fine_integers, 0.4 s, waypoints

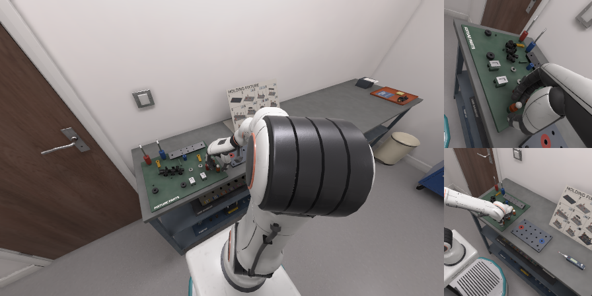R 440 -91 49, -1 1 -100, 76 65 0, 31, tips 22 40 176, 33 93 178, 9 93 178, -14 57 94, -31 55 85. Base. Head -28 45. Camera 13 117 658, 63 -34 -70, -47 -88 0
44024,-9143,4887,-13145,-28396,-26,3139,2159,3990,17613,3343,9266,17775,866,9254,17788,-1407,5705,9393,-3065,5545,8457,0,0,0,-4934,7782

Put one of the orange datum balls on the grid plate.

44008,-9115,4604,-13177,-28448,-27,2904,2159,4191,17613,3343,9066,17775,866,8954,17788,-1411,5711,9414,-3033,5546,8457,1,-2,0,-4918,7779
